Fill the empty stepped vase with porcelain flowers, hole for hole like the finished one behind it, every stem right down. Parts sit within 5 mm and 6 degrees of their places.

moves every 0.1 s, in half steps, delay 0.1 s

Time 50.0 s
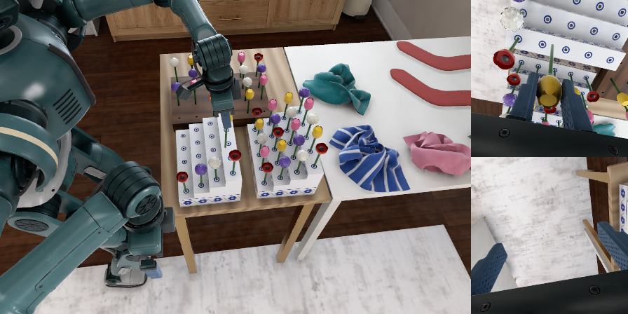C556 R468663305499600499488501599110e414621255 L502670388514599502486500599027e460619456

L516520487
L505524497498500501500
L500518500
hold
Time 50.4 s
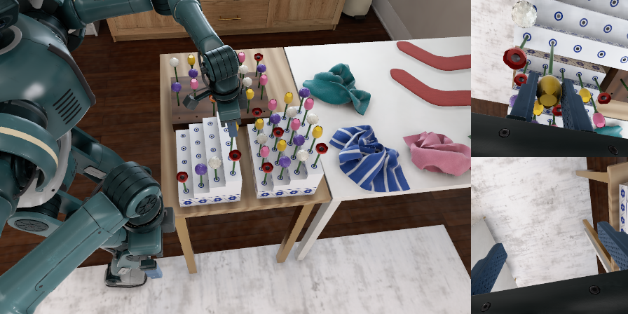C556 R468663305499600499488501599110e414621255 L505674386513599502487500599027e461621451

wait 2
L501502502
L501506502
L500512500
L500512500
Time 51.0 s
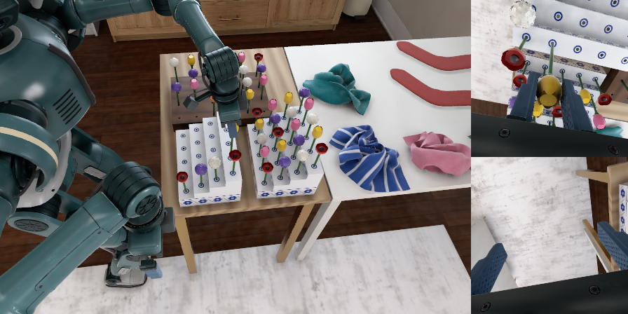C556 R468663305499600499488500599110e414621255 L505675386514599502487500599027e461622451

L500510500
L500510500
L500512500
L500512500
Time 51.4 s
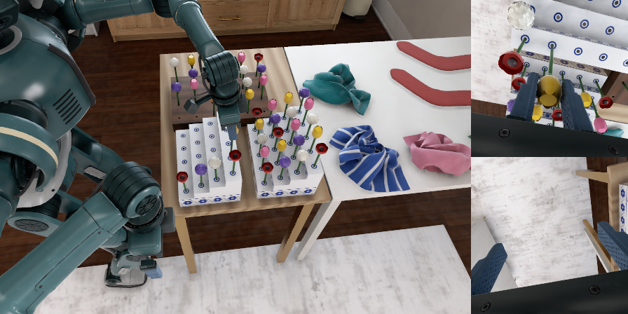C556 R468663305499600499488500599110e414621255 L505678386513599502487500599027e461623451

L500512500
L500510500
L500510500
L502512499
